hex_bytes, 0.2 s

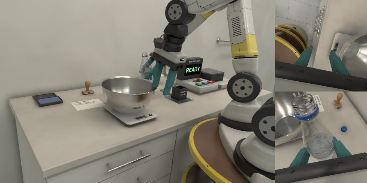R 61 303 1138, -60 78 -17, -45 -16 88, 60. L 102 240 733, -11 98 14, -59 -18 79, 50. Camera 444, 2 34 94, 100 -7 0

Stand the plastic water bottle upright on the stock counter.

7A28338127EE93E9158308008008008008008008AA
